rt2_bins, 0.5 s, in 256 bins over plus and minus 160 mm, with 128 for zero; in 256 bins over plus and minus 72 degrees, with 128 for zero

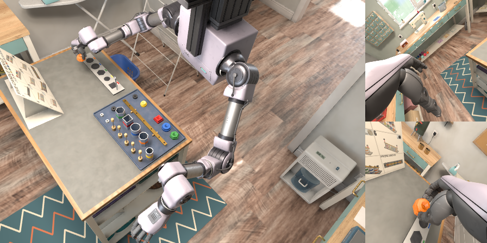R 402 -619 171, 1 0 -100, 23 -97 0, 35, tips 15 22 124, 23 72 125, 5 72 126, -12 43 56, -28 40 51. L 592 425 292, 0 0 -100, -100 0 0, 96, tips 15 12 123, 26 -105 124, 5 -106 125, -16 -106 122, -40 -102 103. Base. Camera 717 645 1292, -40 -42 -82, -80 59 9

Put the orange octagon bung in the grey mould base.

0 105 95 128 128 128 92 202 129 129 128 128 128 128 128 128 128 128 128 128 128 128 128 128 128 128 128 128 128 0 128 128 128 128 128 128 128 128 128 128 128 128 128 128 128 128 128 128
